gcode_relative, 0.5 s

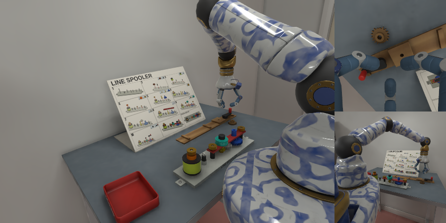R 309 -464 884, -1 1 -100, 98 19 -1, 34, tips 0 -25 133, 21 12 132, -21 12 132. Base. Camera 178 395 1185, 43 -83 -35, -90 -43 -8

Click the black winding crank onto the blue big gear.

G91 G1 X4.5 Y-36.8 Z-20.1 A-0.1 B0.0 C-4.3 S34.1
